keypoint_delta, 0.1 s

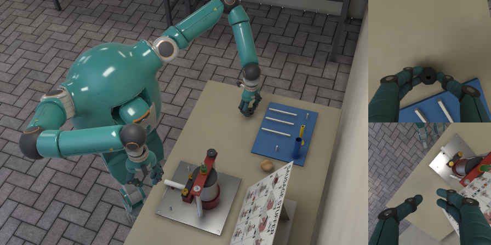R -225 1112 690, -1 100 1, 93 0 37, 27, tips 0 -22 145, 12 22 147, -12 21 147. L 161 1436 1235, 0 100 0, 80 0 60, 25, tips 0 21 145, 12 -21 146, -12 -23 147. Base. Camera 1463, -7 77 63, 100 10 0

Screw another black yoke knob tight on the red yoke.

R499500500497499498505499502t500500500i500500500m500501500 L493461487489500490513500508t500483493i500514495m500515495
